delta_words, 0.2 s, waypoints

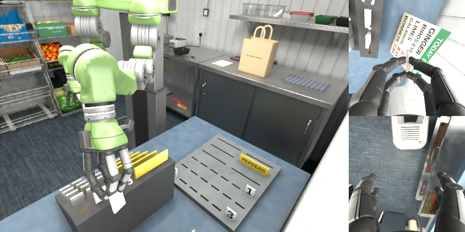R -457 516 910, 0 100 0, 83 0 -56, 126, tips 18 -74 147, 18 74 147, -18 74 147, -18 -74 147. L -122 362 289, 12 91 -41, 85 -31 -43, 0, tips 19 8 146, 18 -7 147, -18 -5 145, -18 5 145. Base. Camera 678, 2 52 85, 100 -4 0

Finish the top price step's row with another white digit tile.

R right 0 L left 51 down 12 away 19 tipnear 2 cw 9 tipright 1t500482491i500527485m500523487r500477487 B500500500
